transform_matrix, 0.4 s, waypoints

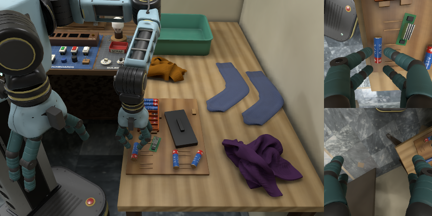R 446 -164 294, 0 0 -100, 0 100 0, 112, tips 19 -66 131, 19 66 131, -19 66 131, -19 -66 131. L 435 108 69, 0 0 -100, 90 43 0, 17, tips 19 17 131, 19 -17 132, -19 -17 131, -19 17 131. Base. Camera 775 -356 691, -36 67 -65, 87 50 3
right matrix: -1.000 0.000 -0.002 0.446 0.000 1.000 0.000 -0.164 0.002 0.000 -1.000 0.294; gripper: 0.112; thumb: 0.019 -0.066 0.131; index: 0.019 0.066 0.131; middle: -0.019 0.066 0.131; ring: -0.019 -0.066 0.131
left matrix: -0.430 0.903 0.000 0.435 0.903 0.430 -0.001 0.108 -0.001 -0.001 -1.000 0.069; gripper: 0.017; thumb: 0.019 0.017 0.131; index: 0.019 -0.017 0.132; middle: -0.019 -0.017 0.131; ring: -0.019 0.017 0.131
base: 0.000 0.000 0.000

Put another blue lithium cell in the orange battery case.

right matrix: -1.000 0.000 -0.002 0.447 0.000 1.000 0.000 -0.164 0.002 0.000 -1.000 0.294
left matrix: -0.440 0.898 0.005 0.434 0.898 0.440 0.005 0.107 0.002 0.007 -1.000 0.027; ring: -0.019 0.018 0.131
